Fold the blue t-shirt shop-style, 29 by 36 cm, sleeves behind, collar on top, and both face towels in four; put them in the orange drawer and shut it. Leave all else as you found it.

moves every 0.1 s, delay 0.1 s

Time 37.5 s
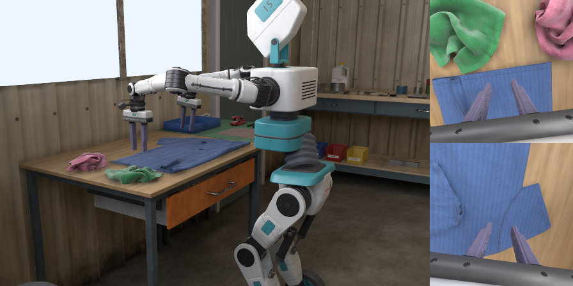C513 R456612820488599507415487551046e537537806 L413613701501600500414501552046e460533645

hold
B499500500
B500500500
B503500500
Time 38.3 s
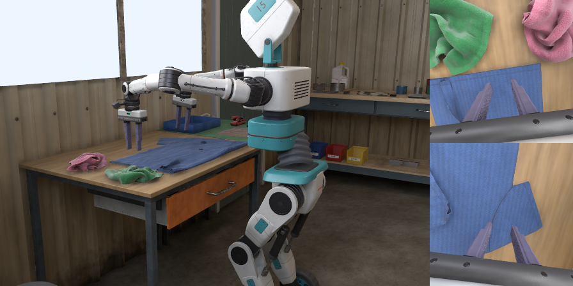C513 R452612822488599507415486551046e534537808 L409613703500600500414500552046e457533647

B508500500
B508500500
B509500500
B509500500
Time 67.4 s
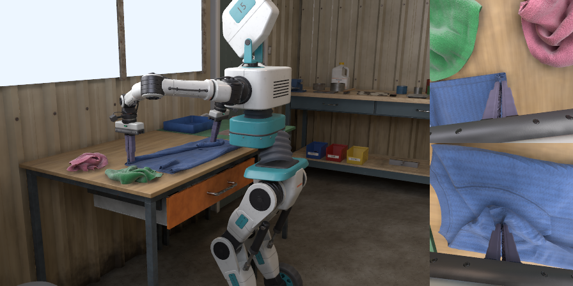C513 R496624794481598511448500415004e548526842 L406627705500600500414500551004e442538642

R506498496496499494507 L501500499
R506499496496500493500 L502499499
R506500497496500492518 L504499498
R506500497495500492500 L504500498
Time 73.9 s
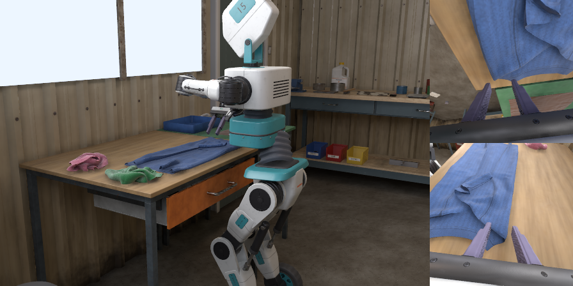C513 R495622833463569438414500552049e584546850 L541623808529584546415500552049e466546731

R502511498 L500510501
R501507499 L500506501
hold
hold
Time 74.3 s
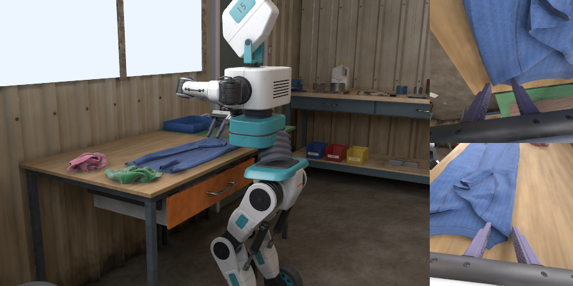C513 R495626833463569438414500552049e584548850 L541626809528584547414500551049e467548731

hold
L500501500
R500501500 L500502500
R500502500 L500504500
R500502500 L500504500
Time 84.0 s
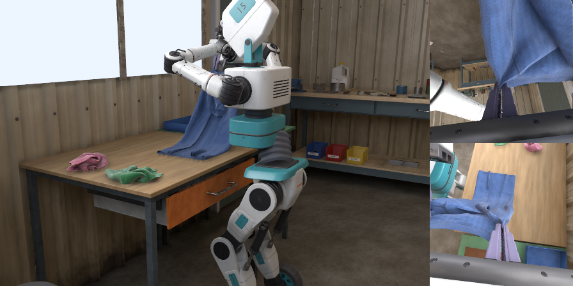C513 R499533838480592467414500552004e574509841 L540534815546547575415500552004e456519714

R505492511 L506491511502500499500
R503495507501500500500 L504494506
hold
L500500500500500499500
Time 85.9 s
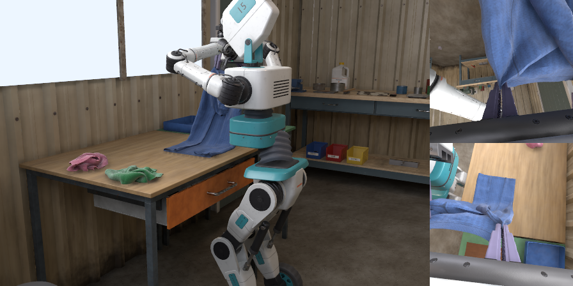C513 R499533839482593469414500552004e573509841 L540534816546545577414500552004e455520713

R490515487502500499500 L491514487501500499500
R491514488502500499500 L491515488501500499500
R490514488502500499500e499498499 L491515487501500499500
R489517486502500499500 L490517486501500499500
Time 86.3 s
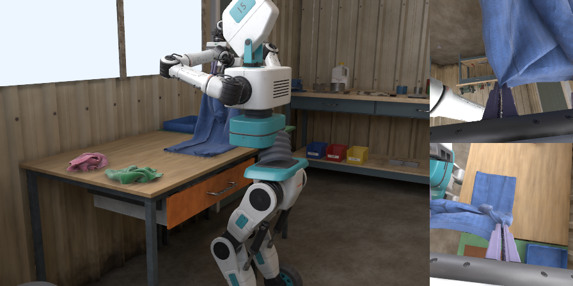C513 R495540834484595472414501552004e572509841 L536540810547542578414500551004e450525707

R489519485503500499500 L490519485
R489520485503500499500 L490520484501500499500
R489520485503500499500 L489521484501500499500
R488520485503500499500 L489521484501501499500
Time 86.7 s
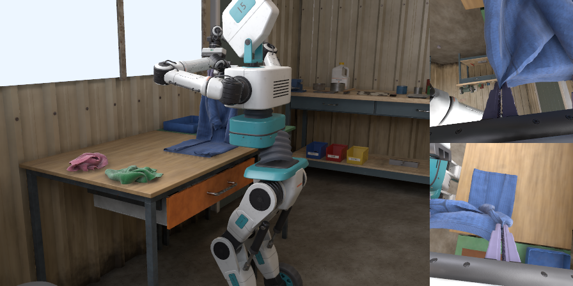C513 R490549827486596476414500552004e570510841 L531549803547540579414500551004e444532700

R488520484503500498500 L490521484501501499500
R486521480504500498500 L487521480501500499500e489516474
R483520476504500498500 L484521475501500499500
R482520473504500498500 L483520473501500499500
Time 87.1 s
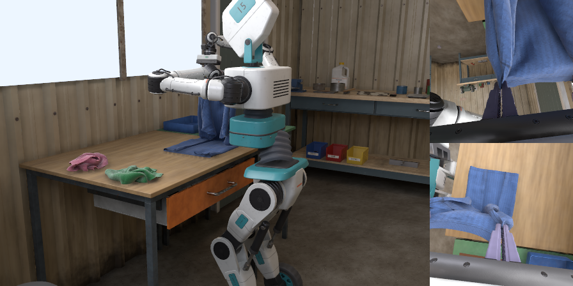C513 R484558818490598482414501552004e564509840 L525558794548538580414500551004e439541688

R482521473504500498500e479494491 L483521473501501499500
R482520474504500499500e478493490 L484521474502501499500
R483519474503500499500e476496490 L484521473502500498500
R483522474503500498500e474498489 L483522473
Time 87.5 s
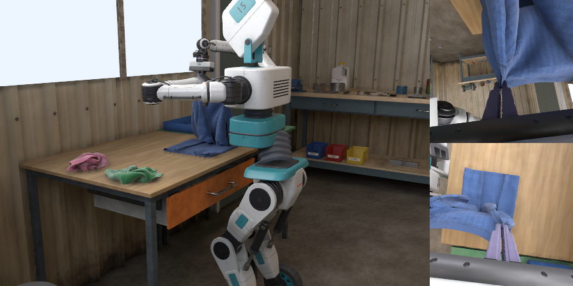C513 R476567806493599488414500552004e553507836 L517567782548534581414500551004e437549670

R483524475504500498500 L483524473501500499500
R483524475504500498500 L484525473502501499500
R484523475504500499500 L485525474e507492461
R486519480503500499500 L487520479501501499500e506483471
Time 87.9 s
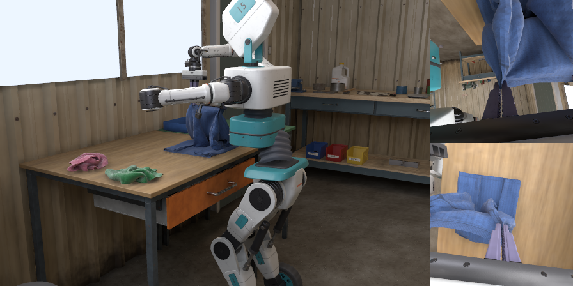C513 R469578795497600494415500552004e540507829 L509578771549531581414500552004e439550651

R489515484502500499500e489501493 L490515483e505479481
R490513486502500500500e485501489 L490514486500499500500e506496481
R490515485503500499500e482502486 L490516485501500499500e511524473
R488520482503500498500e478505483 L489521481
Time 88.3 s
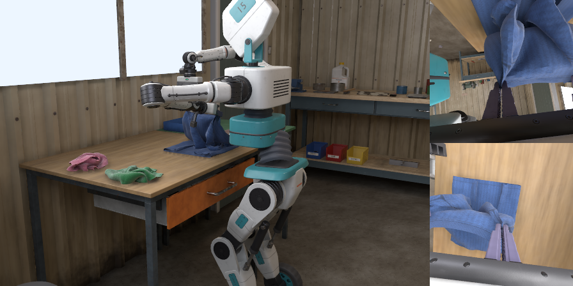C513 R465585788499600497415500552004e532508824 L505585764549529582414501551004e442550641

R486524480503500498500 L488525477502501499500
R486526478503500499500 L488526476503501499500
R486525478503500499500 L487526477502501499500
R486526479503500499500 L487527478502500499500
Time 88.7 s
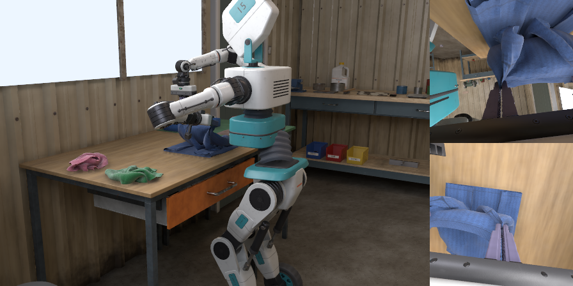C513 R459596778502600502415501552004e520512814 L499596754550526583414501552004e454565625

R487525480503500499500 L488525479502500499500
R489523483503500499500 L490522482
R491520485 L492520485501501499500
R491520487502499500500 L493520487501500499500
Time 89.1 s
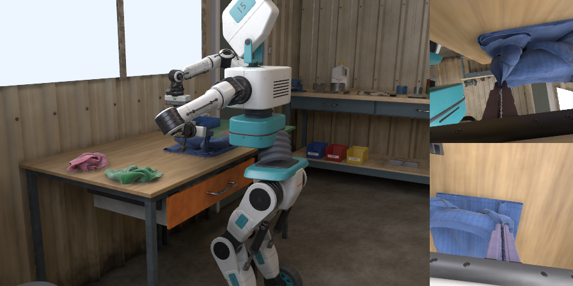C513 R454606770504600506415501552004e512519805 L494606746550523583414501552004e461568618

R491520487502500500500 L493519487501500499500
R492520486502500499500 L492519486
R492518488 L493518487501500499500
R494514493502500500500 L496513492
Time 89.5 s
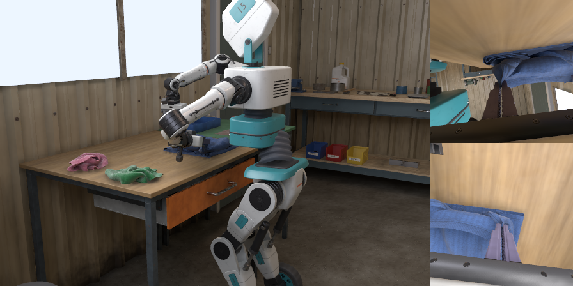C513 R450615764506599509414501552004e506525798 L490614740550521584414501551004e464569615

R497510496 L498510495
R498508497501500500500 L498509496
R497508497501500500500 L498509496
R497509496502499500500 L498509496
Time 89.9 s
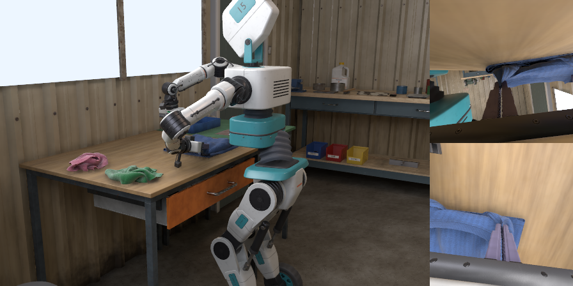C513 R449619763507599511415500552004e504528794 L489618738550520584414501551004e465570615

R498507496 L499507496
R499504498501500500500 L499504498
hold
hold
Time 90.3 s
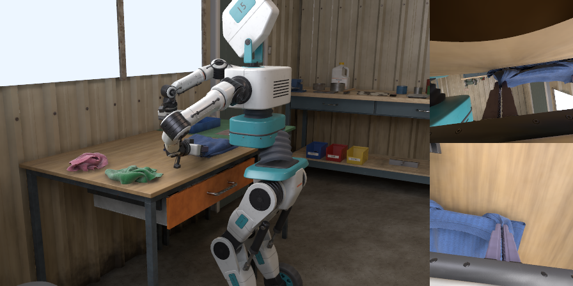C513 R449621762507599512414500552004e503529792 L489620737550520584414501551004e465571615

hold
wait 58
R497501502500500499510
R495501503499500499521
R494501503
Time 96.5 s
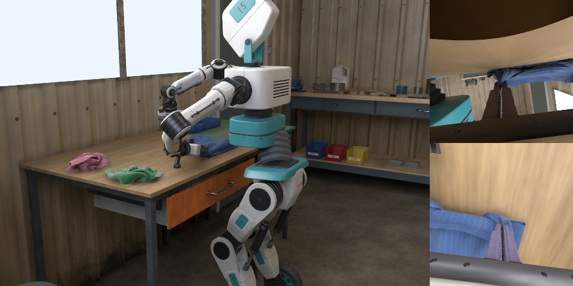C513 R448621762508599512414501552004e503531792 L489620737550520584414501551004e465571615

R493501503500500501534
R494501502
R495500501
R496494501498500501500
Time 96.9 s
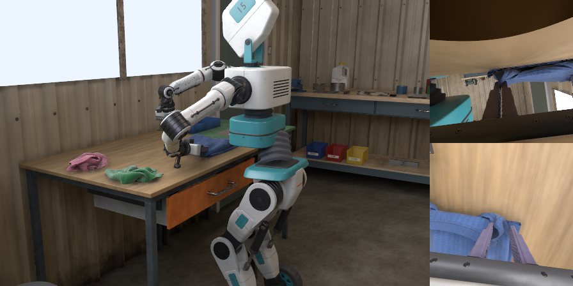C513 R445621763508599511414500552039e503532791 L489620737550520584414501551004e465571615

R497487500497500502496
R501482501496500503500
R506479503494500503492
R508477504494500503500e514479523
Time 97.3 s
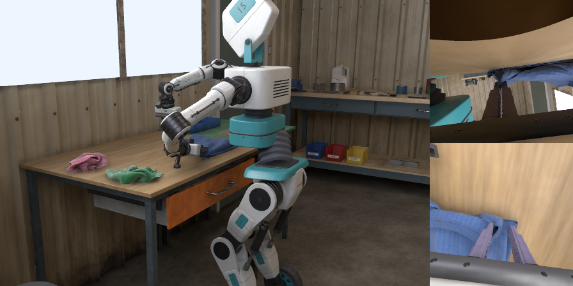C513 R445615764504600506414500552038e506527797 L489620737550520584414501551004e465571615

R510479504494500504488
R519488505494500504500
R528497507494500503494
R532502507493500503500
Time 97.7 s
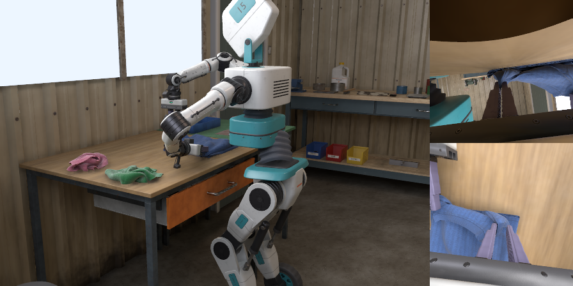C513 R452608766498600497414500552017e514519810 L489620737550520584414501551004e465571615

R533502506493500503493
R533502506493500503500
R531502506494500503500
R519502504
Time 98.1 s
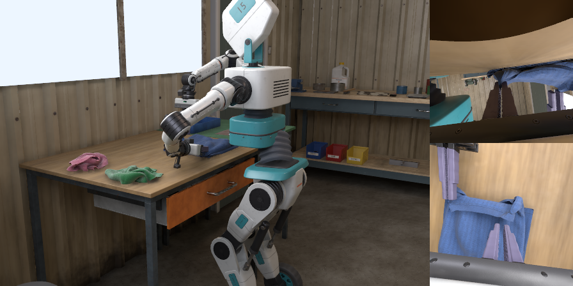C513 R466609769492599487414500552010e527517825 L489620737550520584414501551004e465571615

R506501501499500500500
hold
hold
hold
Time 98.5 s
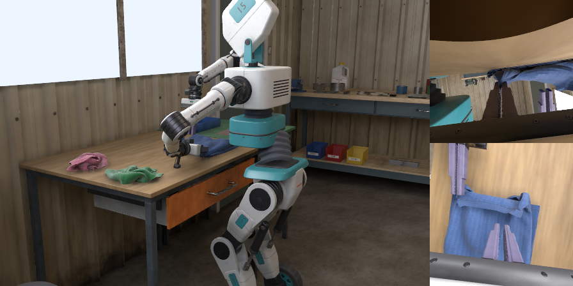C513 R469609769491598485414500552010e528517826 L489620737550520584414501551004e465571615

hold
hold
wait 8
R501506496500500500515 L502500498500501501511
R501512492500500500530 L504500497500501501526
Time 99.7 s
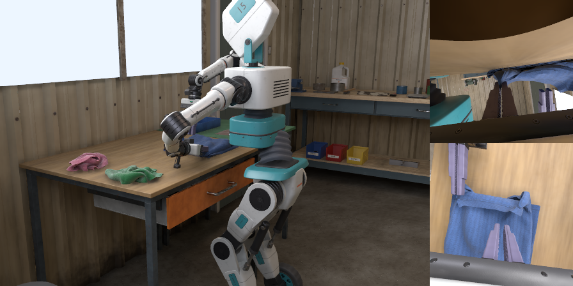C513 R469609769491598485415500552010e528517826 L489620737550521584414501551004e465570615

R500514490 L504500496
R500514491 L504501495500500500520
R500513493e493503494 L502501494
R499512495e494503495 L499500493
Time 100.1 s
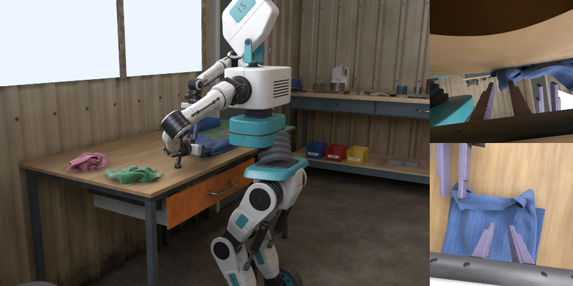C513 R470616765491599485414500552040e524519823 L491620735551521584415500552033e466569614

R498512496e494504496 L498499492
R498512494 L497500492
R495508490 L495500489498500501500
R491503485499500501500 L492499485496500502500
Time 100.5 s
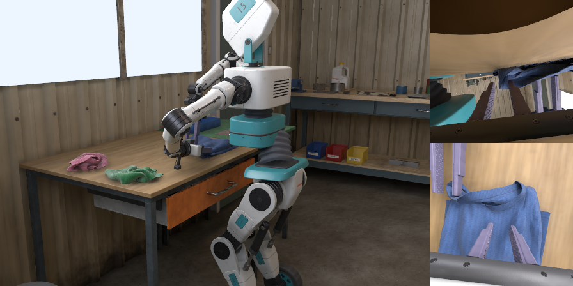C513 R469621763491599485414500552040e521521821 L489620732551521583415500552033e467566612

R490501483498500501500 L491498483496500502500
R490501483 L491498484497501502500
R489500482499500501500 L491498484496501503500
R489501482498500501500 L491497483496500503500
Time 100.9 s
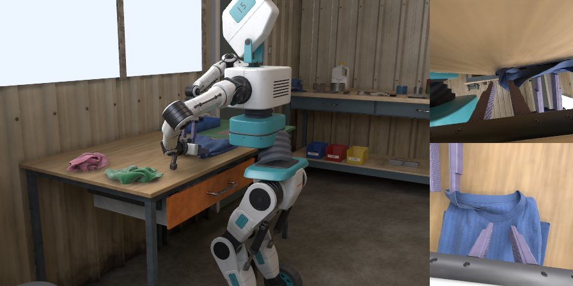C513 R464621755491598483414501552040e516523816 L485619724550528582415500552033e468558608

R490502484498500501500 L491494484494500503500
R491502485 L490492484493500504500
R491501485499500501500 L489491484492500505500
R491501485498500502500 L489491484492500505500
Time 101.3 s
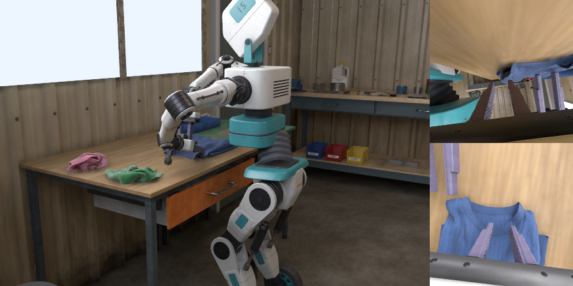C513 R460622748490598481414501552040e512526811 L481617717548539579415500552033e471547605

R491502485 L489490484492500505500
R491502486498500501500 L489490484492500505500
R491502485498500501500 L489491483492500505500
R491500486 L489490484491500505500e513484494
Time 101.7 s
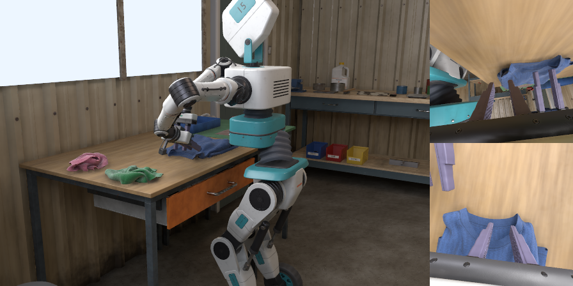C513 R456623742488597478414501552040e509528807 L476612710544552573415500552033e476537603

R495490492 L487488484490500506500e513485495
R499478498 L484487484488500507500e510483498
R500473501 L484486484487500507500
R501473501e507484503 L484485484487500507500
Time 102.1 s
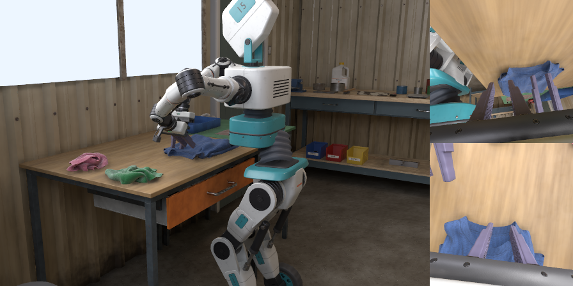C513 R454617739487597478414501552040e510525806 L470607702538568563415500552033e481529602

R501473501e507484503 L484485483488500508500
R501474501e506487502 L485486485489500507500
R500485500e504492501 L490491491493500504500
R499496500
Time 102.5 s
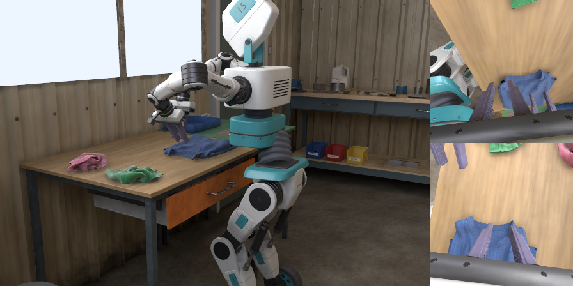C513 R454606739487597478414500552040e512520807 L463600696530582550414500552033e483526602

hold
L501500501500500500500
hold
hold
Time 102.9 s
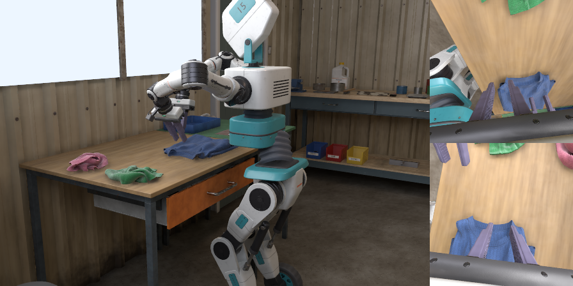C513 R454605739487597478414501552040e512519807 L463600696529582549414500552033e483526602

hold
hold
B497500500
B488500500
B475500500
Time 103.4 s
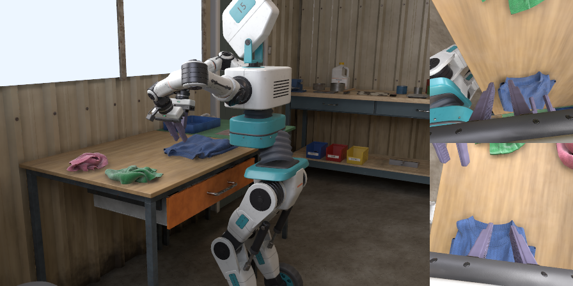C513 R456606738488597478414501552040e514520805 L464600695530582549414500552033e484526601

B462500500
R502498499500500501500 B452500500
B445500500
B440500500
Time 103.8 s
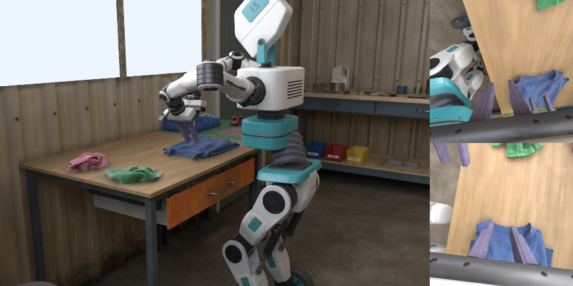C513 R473605728487597478414501552040e531519795 L482600684530582549414500552033e501526590

R500500500 B438500500
B440500500
B444500500
L499501500 B450500500
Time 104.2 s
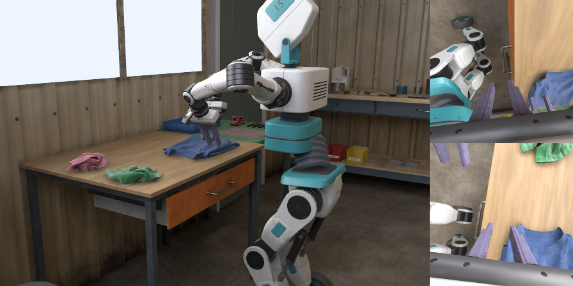C513 R496605714487597478414500552040e554519781 L505600670529582549414500552033e524526576

B459500500
B471500500
B484500500
B495500501
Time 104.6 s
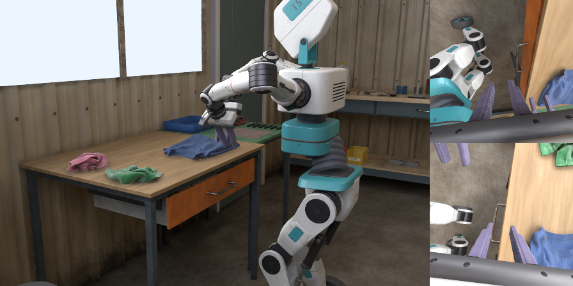C513 R508605706487597478414500552040e566519774 L517600663529582549414500552033e536525569

B501500506
B502500514
B500500522
B499500529
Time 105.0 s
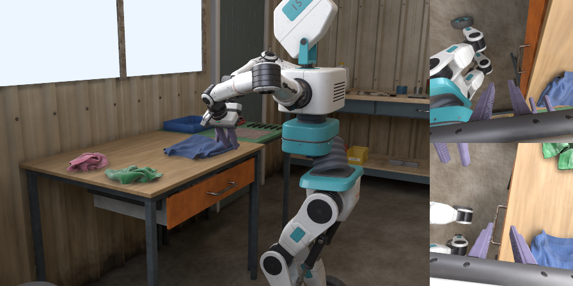C513 R506605703488597477412500548040e562519773 L517600660528582550412500548033e540526567

R500500499 B499500536
B500500544
R500500499 L500500499 B500500550
B500500556
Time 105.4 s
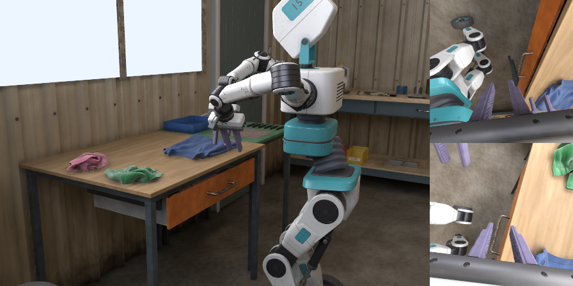C513 R505605689491597476407500536040e550519765 L521600647521582553407500536033e556525559

B499500562
B500500567
B500500571
B500500575
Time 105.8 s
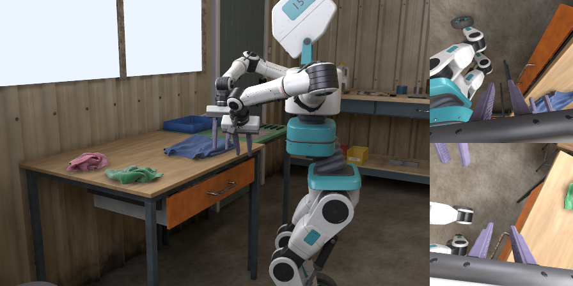C513 R506605667496597475401500517040e535519752 L530600630510582556401500517033e583525550

B500500577
B500500579
B500500581
R500500499 L501500500 B500500582
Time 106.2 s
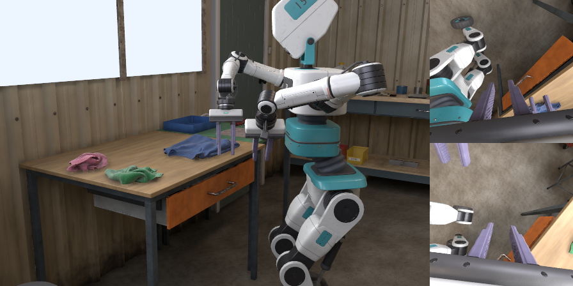C513 R513605642502597475400500492040e520519731 L545600612496582557400500492033e616525548

B500500581
B500500580
B500500579
B500500576
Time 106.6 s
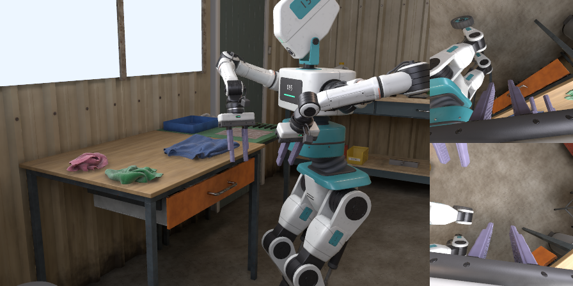C513 R526605619509597476405500468040e511519707 L564600598482582554405500468033e649525554

B500500572
R500500501 B500500568
B500500564
B500500559
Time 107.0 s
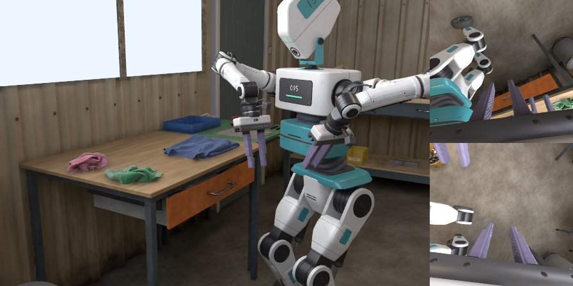C513 R541605603513597478414500448040e508519686 L583600591470582549414500448033e675525565

B500500553
L499500500 B500500547
B500500540
R499500500 B500500532
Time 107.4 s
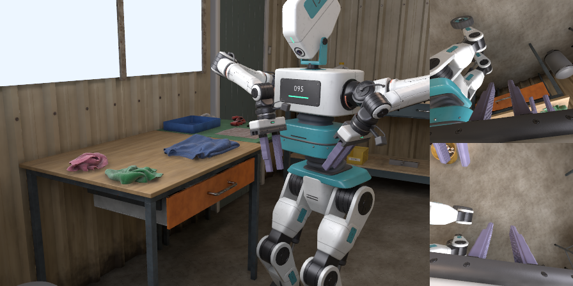C513 R553605594516597481423500436040e509519671 L597600588464582544423500436033e692525576

B500500525
B500500517
R499500501 L499500500 B500500509
B502500503
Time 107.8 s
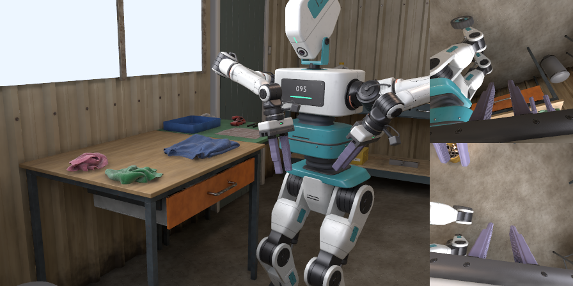C513 R558605591518597481427500432040e509519666 L602600587461582542427500432033e698526580

R500500500 B509500500
B520500500
B532500500
B542500500
